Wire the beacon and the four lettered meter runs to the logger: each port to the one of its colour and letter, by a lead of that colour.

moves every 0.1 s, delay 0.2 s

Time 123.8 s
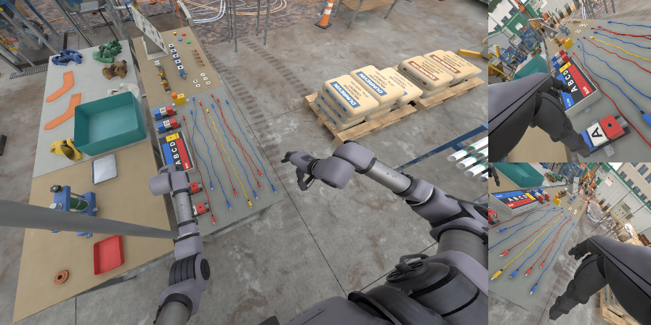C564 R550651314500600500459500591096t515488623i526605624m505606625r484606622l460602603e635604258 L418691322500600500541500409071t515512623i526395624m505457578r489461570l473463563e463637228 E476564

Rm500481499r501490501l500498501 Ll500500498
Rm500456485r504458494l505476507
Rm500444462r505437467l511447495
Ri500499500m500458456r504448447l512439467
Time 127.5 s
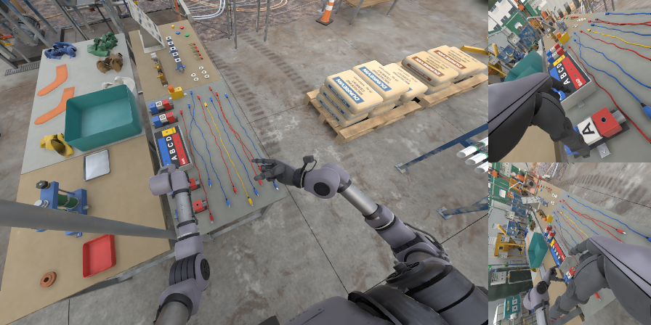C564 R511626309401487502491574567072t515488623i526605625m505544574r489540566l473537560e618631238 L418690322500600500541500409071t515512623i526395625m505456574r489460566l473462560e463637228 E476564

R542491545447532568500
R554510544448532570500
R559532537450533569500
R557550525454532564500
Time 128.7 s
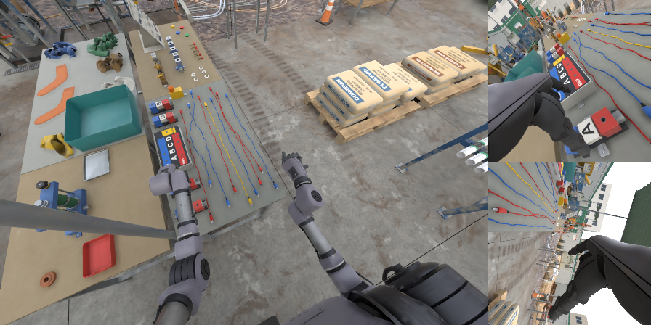C564 R560667332546551573424479562072t515488623i526605625m505544574r489540566l473537559e584646207 L418690322500600500541500409071t515512623i526395625m505456574r489460566l473462560e463637228 E476564

R501507496496504504500
hold
hold
R500500501
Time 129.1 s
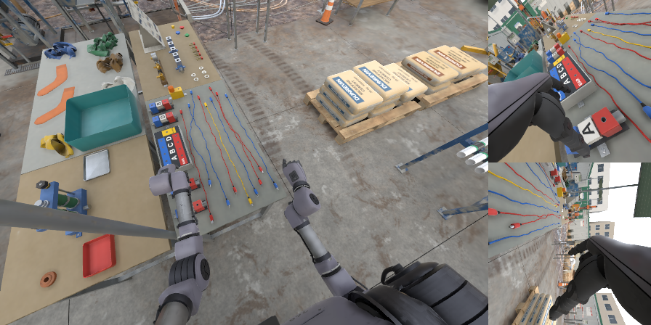C564 R560674328544564563434477571072t515488623i526605625m505544574r489540566l473537559e582647206 L418691322500600500541500409071t515512623i526395625m505456574r489460566l473462560e463637228 E476564

hold
B501498502
B503494506
B505488512
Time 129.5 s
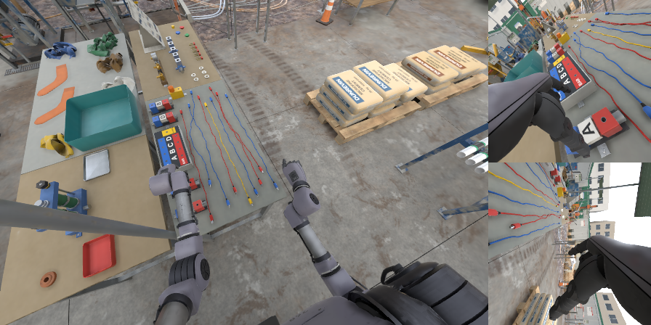C564 R560675328545564563434477571072t515488623i526605625m505544574r489540566l473537559e581647206 L418691322500600500541500409071t515512623i526395625m505456574r489460566l473462560e463637228 E476564

B508483518
B511478523
B514473528
B516467533
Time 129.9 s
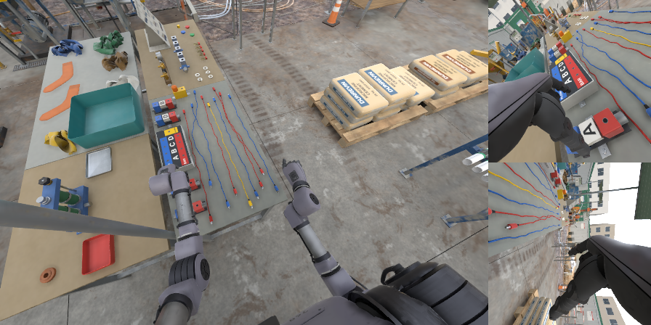C564 R560675328545564563434477571072t515488623i526605625m505544574r489540566l473537559e582647206 L418691322500600500541500409071t515512623i526395625m505456574r489460566l473462560e463637228 E476564

B518463537
B520459541
B523455546
B525452551
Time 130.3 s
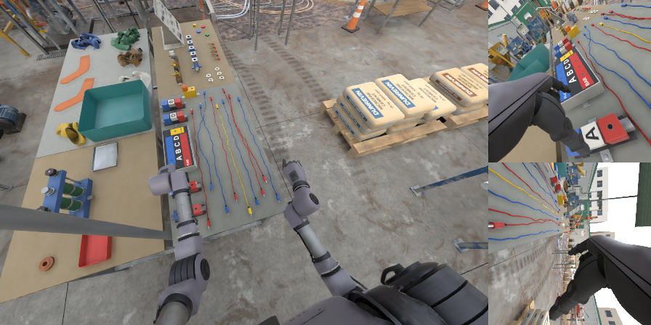C564 R560675328545564563434477571072t515488623i526605625m505544574r489540566l473537559e582647206 L418691322500600500541500409071t515512623i526395625m505456574r489460566l473462560e463637228 E476564

B526449554
B529444558
B530442560
B533439564
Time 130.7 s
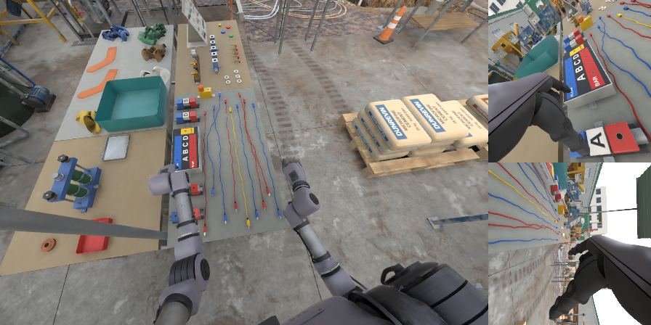C564 R560674328545564563434477571072t515488623i526605625m505544574r489540566l473537559e581647206 L418691322500600500541500409071t515512623i526395625m505456574r489460566l473462560e463637228 E476564

B534437566
B535435568
B535433570
B536432571
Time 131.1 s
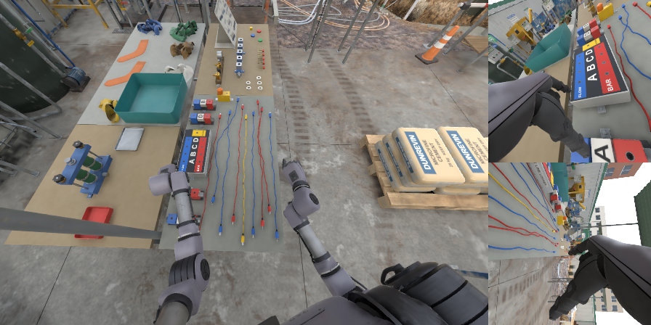C564 R560675328545564563434477571072t515488623i526605625m505544574r489540566l473537559e579647202 L418691322500600500541500409071t515512623i526395625m505456574r489460566l473462560e462637226 E476564

B536433570
B538431573
B538431573
B538430573
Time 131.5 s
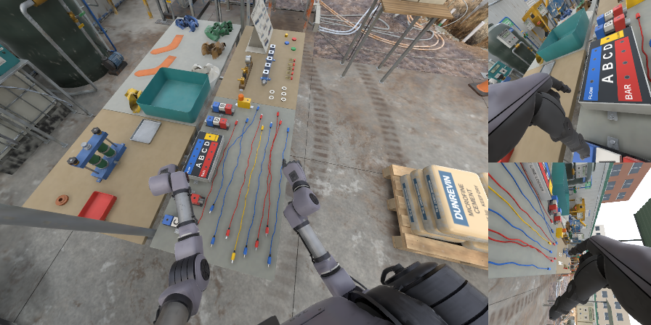C564 R560674329545564563434477571072t515488623i526605625m505544574r489540566l473537559e581647206 L418691322500600500541500409071t515512623i526395625m505456574r489460566l473462560e463637228 E476564

B536432571
B536432571
B535435568
B534436566
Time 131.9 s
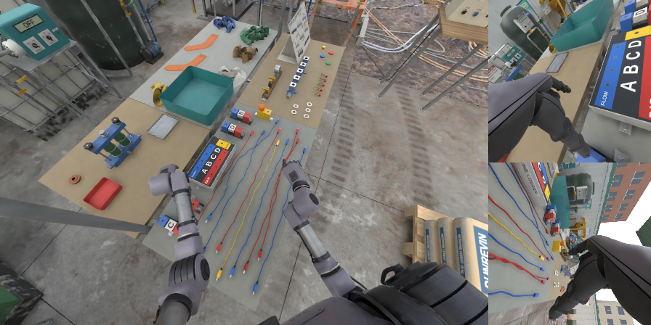C564 R560674329545564563434477571072t515488623i526605625m505544574r489540566l473537559e579647202 L418691322500600500541500409071t515512623i526395625m505456574r489460566l473462560e462637226 E476564

B533438565
B531441562
B530443560
B528446556
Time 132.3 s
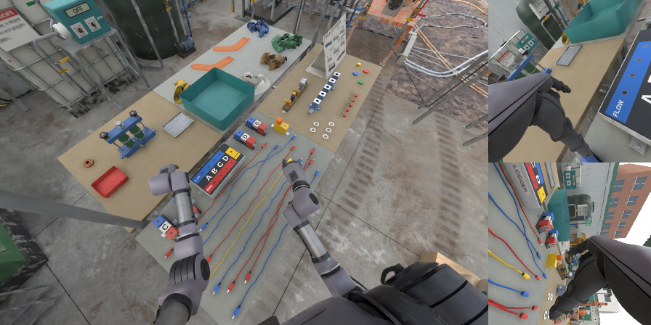C564 R560674329545564563434477571072t515488623i526605625m505544574r489540566l473537559e579647203 L418691322500600500541500409071t515512623i526395625m505456574r489460566l473462560e462637226 E476564

B527449553
B524453548
B521458544
B519462540
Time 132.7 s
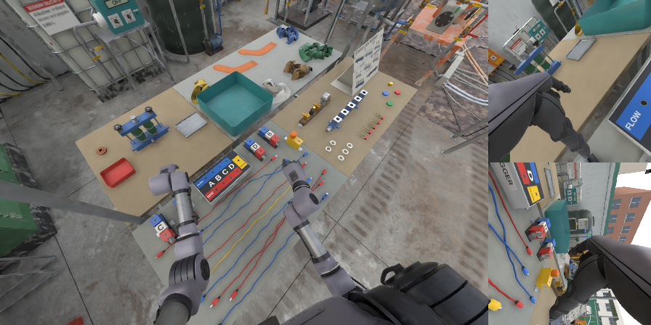C564 R560674329545564563434477571072t515488623i526605625m505544574r489540566l473537559e580647203 L418690322500600500541500409071t515512623i526395625m505456574r489460566l473462560e462637227 E476564

B517466535
B514470530
B512475525
B509481520
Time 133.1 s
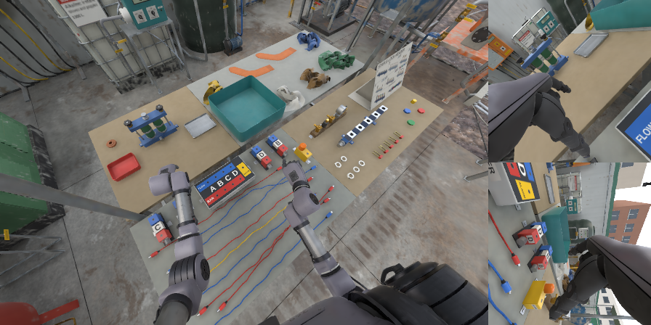C564 R560674329545564563434477571072t515488623i526605625m505544574r489540566l473537559e581647206 L418690322500600500541500409071t515512623i526395625m505456574r489460566l473462560e463637228 E476564

B507486515
B505490510
hold
hold
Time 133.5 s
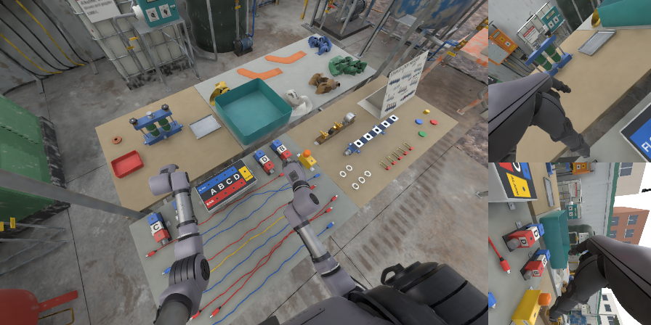C564 R560674329545564563434477571072t515488623i526605625m505544574r489540566l473537559e582647206 L418691322500600500541500409071t515512623i526395625m505456574r489460566l473462560e463637228 E476564

hold
hold
hold
R500503501t500501500i500499500 L496500495t500499500i500502500
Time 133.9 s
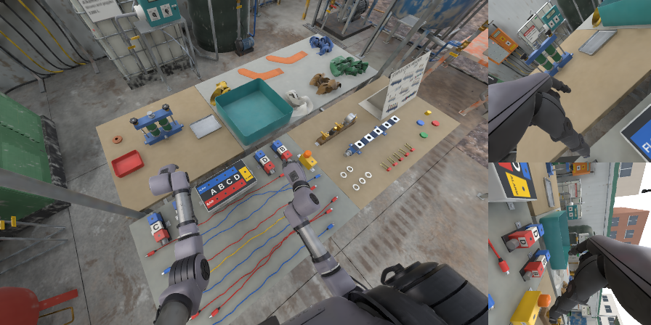C564 R560674328545564563433477571072t515488623i526605625m505544574r489540566l473537559e582647206 L418691322500600500541500409071t515512623i526395625m505456574r489460566l473462560e463637228 E476564

R499507501t500504501i500495501 L492501489500499501500t500496501i500505501
R498509502501500500500t500508501i499492501 L488502482499498501500t500492501i499507501
R498510502t500510501i499490501 L487502478499497501500t500490501i499509501
R498511503501500500500t500511500i499490500 L484502472498496503500t500489500i499510500
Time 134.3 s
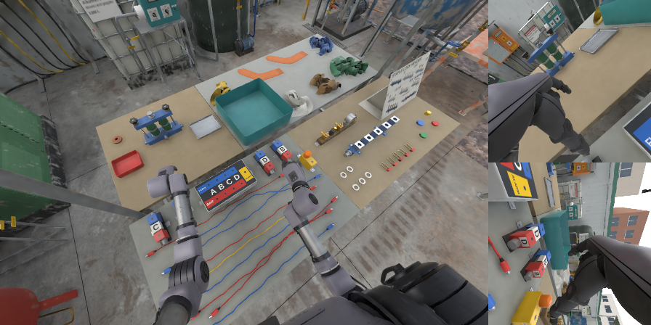C564 R560677329545563563434476571062t515494624i525598626m505544574r489540566l473537559e582647207 L415691317499600499542500409062t515506624i525401626m505456574r489460566l473462560e463639225 E476564

R498513503t500511500i499490500 L481503466498496504500t500489500i499511500
R498514503t500511500i499490500 L481503463497495505500t500489500i499511500
R497515503t500511500i499489500 L481502462497494506500t500489500i499511500
R497516504501500500500t500511500i499489500 L484502461497494507500t500489500i499511500
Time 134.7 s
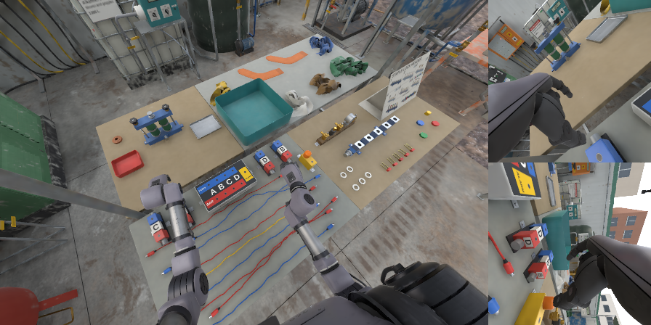C564 R559682330545563563434476571043t515507624i524585626m505544574r489540566l473537559e582647209 L407692303493600496548500412042t515493624i524415626m505456574r489460566l473462560e462644215 E476564

R497516504t500511500i499489500 L485502460497494507500t500489500i499511500
R497516504t500509500i499489500 L486503460496494508500t500491500i499511500
R497517504t500508500i499489500 L487503460496493509500t500492500i499511500
R497517504t500508500i500494500 L489504460496493510500t500492500i500505500
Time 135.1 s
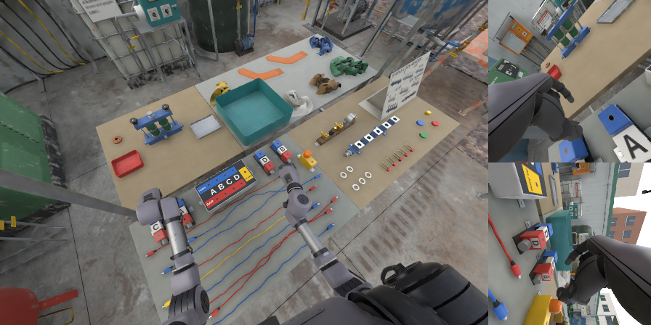C564 R558689332545562564434475571023t515519624i523572626m505544574r489540566l473537559e582648212 L401693286483598491556502417023t515481624i523429626m505456574r489460566l473462560e464648203 E476564

R497517504499499501500t500499500i500497499 L491505459496493510500t500501500i500503499
R497517504t500506499i499490498m500500499r500500498l500500499 L491506459495493511500t500494499i499510498m500500499r500500499l500500499
R497517504t500501500i500499500m500499500r500500499l500501500 L493506460496493511500t500499500i500501500m500500501r500499500l500500499
R498516504t500504500m500500501l500500501 L495508460496493511500t500496500m500500501r500500501l500500501
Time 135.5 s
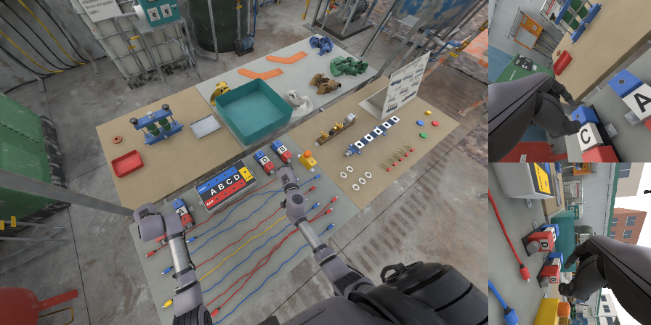C564 R556695334544563564433475570017t515523624i522565625m505544574r489540566l473537559e583648216 L397694271472595484563505422016t515477624i522435625m505456574r489460566l473462560e467650191 E476564

R498516503499500500500t500504499i500498499m500500499l500500501 L496510459496493512500t500495499i500503499m500500499r500500499l500500499
R498515502t500502500i500502500m500501500r500500501 L496512461495493512500t499500500i500499500m500500499r500501500l500500501
R498514502 L498514463496493512500t500500501
R499513502m500500501 L499516466496493511500t500501501m500500501r500500501
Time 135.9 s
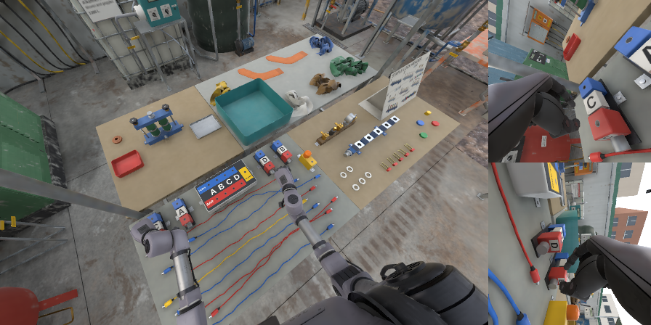C564 R556702335544563563433476571010t515528624i522562625m505544574r489540565l473538560e582649220 L394698254459588475569512428009t515472624i522438625m505456574r489460565l473462559e471650179 E476564

R499512501 L500519469497494510500
R499510501 L500518477498496507500
R499508501 L500517484499497505500
R500507501 L500514490499498503500
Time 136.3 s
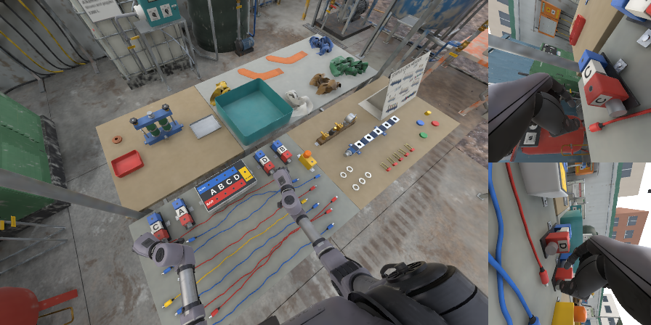C564 R555707335544563563433476571013t515527624i522566625m505544575r489540566l473538560e582649222 L394704242450580468572518433012t515473625i522435625m505456574r489460566l473462560e472650171 E476564

R500506500 L500512494499499502500
R500503500 L500508497
R500501500
L500501500
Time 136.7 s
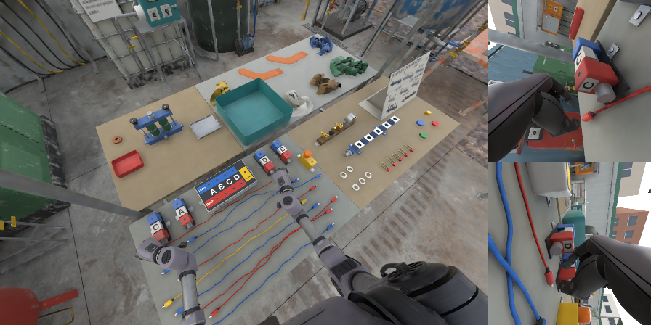C564 R555709336544564563433476571013t515527624i522566625m505544575r489540566l473538560e582649224 L394709238448578466573520435012t515473625i522435625m505456575r489460566l473462560e471650170 E476564

hold
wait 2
R500509500499499500500 L500508499
R500517500499498499500 L500516499
R500519500 L500519499
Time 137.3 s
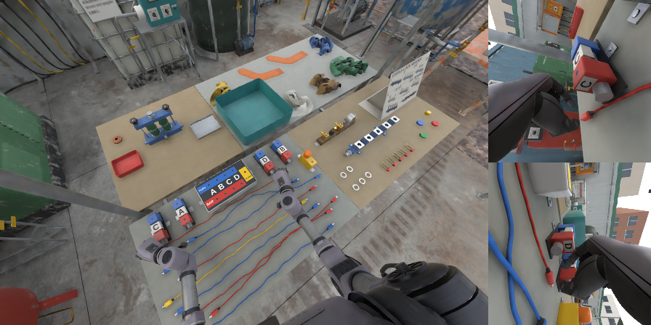C564 R555709336544564563433476571013t515527624i522566625m505544575r489540566l473538560e582649224 L394709238448578466573520435012t515473625i522435625m505456575r489460566l473462560e471650170 E476564

R500517500 L500517500
R500514499 L499513500
R500510500 L500509500
R500506500
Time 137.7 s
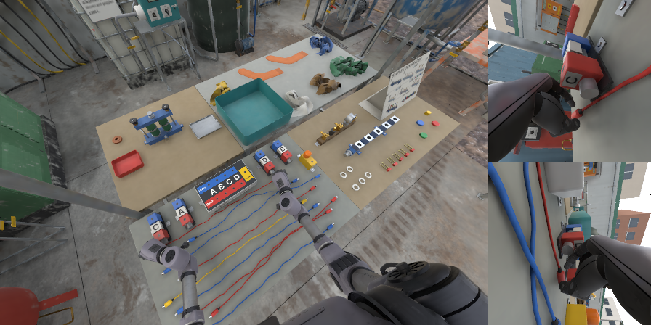C564 R555717336544563564432477570012t514528624i522566625m505544575r489540566l473538560e582649228 L394717238448578466573520434012t514473624i522435625m505456575r489460566l473462560e469650172 E476564

Rt503499501 L500505498
Rt504498501 Lt504501500i500499500
Rt505497501 Lt505501500
Rt505500501i500499500 Lt505498500i500501500
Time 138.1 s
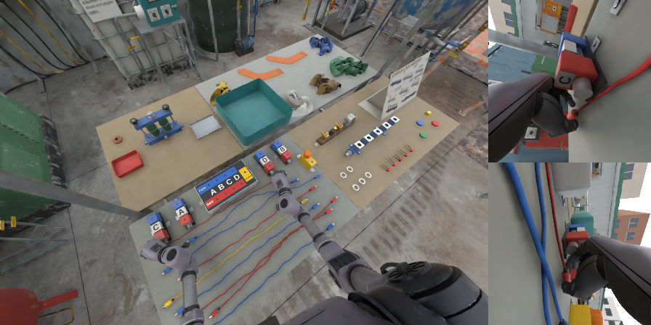C564 R555718336544563564432477570011t511529624i522566625m505544575r489540566l473538560e582649229 L394718238448578466573520435012t511473624i522434625m505456575r489460566l473462560e469650172 E476564

R501502498t504503501i500496500 L499502498t504496501i500504501
R501501498 L500501498i500504500
Rt504504500i500496500 L499501498500500501500t503496501i499505500
R500500500t503505500i499496500 L499501499t503494500i499506500
R499500499t503505500i499495500 L500500500t503494500
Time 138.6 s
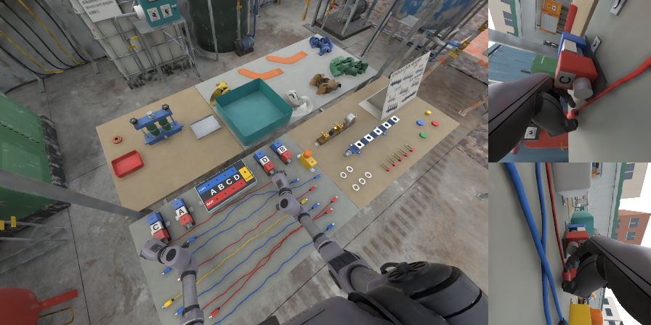C564 R555718336544563564432477570008t512531624i522563625m505544575r489540566l473538560e582649228 L394717238448578466573520435008t512471625i522438626m505456575r489460566l473462560e469650172 E476564

R498499499t503503500i500499500 L501500500t503493500i500506500
R498497498t503507498i499493497m500500499r500500499l500500499 L502498500t502495499i499506498r500500499l500500499
R497494498t503514495i499486494m500500497r500500497l500500497 L503495501t503488496i499514494m500500497r500500497l500500498
R497489497t501511496i499489496 L504489502t503482493i499520491l500500497
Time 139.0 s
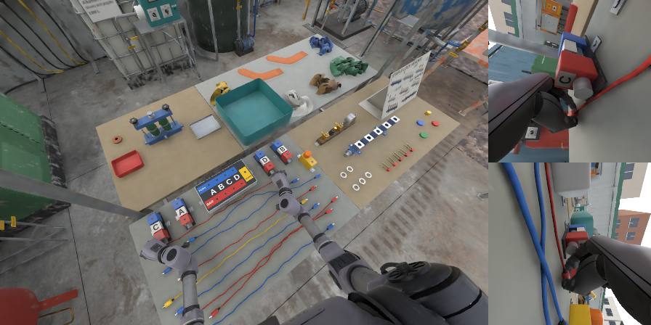C564 R555718335544564564432477570005t513533625i522561626m505544575r489540566l473538560e582649228 L394717238448578466573520435003t513467625i521441627m505456575r489460566l473462560e469650172 E476564

R497483495500500501500t501509497i499492498m500500497r500500497 L504484503t502488496i499512495m500500497r500500497
R498479492m500500497r500500497l500500498 L505479503t502490497i499509497m500500497r500500497l500500497
R499477490499500502500t503508498m500500497l500500498 L506474504501500499500m500500497r500500497
R500475489498500502500t503510497i499490496m500500497r500500497l500500498 L506467505502500498500m500500497r500500497l500500498
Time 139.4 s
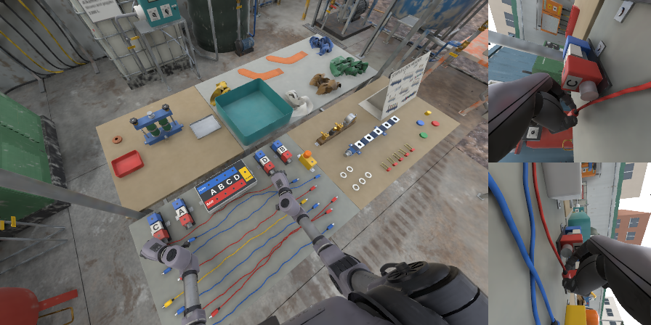C564 R553712334543564563432477570002t512535624i522560625m505544571r489540563l473538557e582649222 L395712239448578466573520435002t512466624i521443626m505456571r489460563l473462557e472650171 E476564

R500474487498501503500t503512496i499488495m500500497r500500497l500500498 L506462506502501498500m500500497r500500497l500500498
R500474485498501503500t504515495i499486494m500500497l500501498 L505460506503502498500t503490497i499511496m500500497l500499498
R501474484497501503500t504517494i499485494m500500497r500501498l500501498 L504457505504502496500m500500497r500499497l500499498
R503475485496501503500t505519493i499484493m500500497r500501498l500501498 L500457504505502495500t503488496i499513495m500500497l500499498
